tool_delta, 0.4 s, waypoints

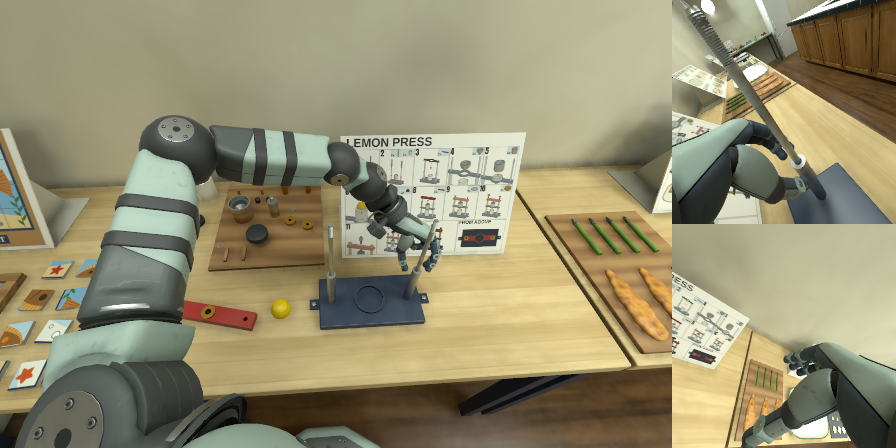R 398 105 244, 0 100 0, 44 0 90, 81, tips 13 -10 103, 18 89 104, 3 90 105, -11 90 102. L 160 495 317, 5 92 -39, -100 2 -7, 31, tips 13 -17 105, 20 -61 105, 5 -61 105, -8 -34 55. Base. Head 26 49. Camera 1479, 0 76 65, 100 0 0

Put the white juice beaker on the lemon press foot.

R500500500500500500500 L475542448502497483515t500509500i500491500m500491500r500500500 B500500499 E499500
